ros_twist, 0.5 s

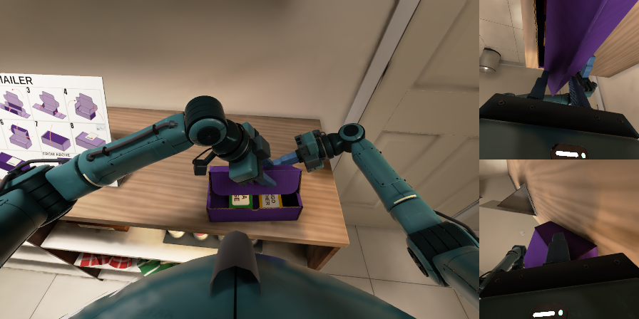R 520 -115 51, -3 90 -44, -3 -44 -90, 0. L 409 -70 148, 15 -56 -81, 98 2 18, 40. Base. Head -1 48. Camera 107 -1 525, 67 -1 -74, -1 -100 0

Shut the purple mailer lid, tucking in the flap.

right_twist: {linear: {x: 0.000, y: 0.000, z: 0.000}, angular: {x: 0.00, y: 0.00, z: 0.00}}
right_gripper: {position: 0.000}
left_twist: {linear: {x: -0.025, y: -0.001, z: -0.052}, angular: {x: 0.00, y: -0.63, z: -0.02}}
left_gripper: {position: 0.033}
cmd_vel: {linear: {x: 0.000, y: 0.000}, angular: {z: 0.000}}
head: {pan: 0.00, tilt: 0.00}
